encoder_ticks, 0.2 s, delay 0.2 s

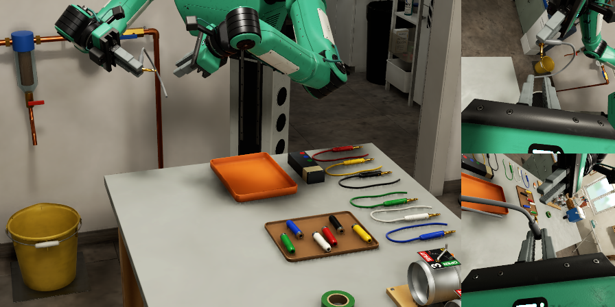R joints 66 -4 -38 58 -91 69 -116, 725 186 1188, -1 93 -38, 43 34 84, 12. L joints 60 37 -23 73 -78 102 -22, 686 285 1198, 1 -82 -58, -80 -35 49, 16. Torso joints 720. Camera 2024 1329 1752, -75 -51 -41, -56 83 0
2803,2001,1614,2703,1009,2832,728,12,2731,2472,1787,2882,1163,3204,1799,16,720

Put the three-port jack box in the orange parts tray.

2783,2011,1612,2742,996,2813,830,0,2701,2611,1684,2894,1288,3237,1528,27,719
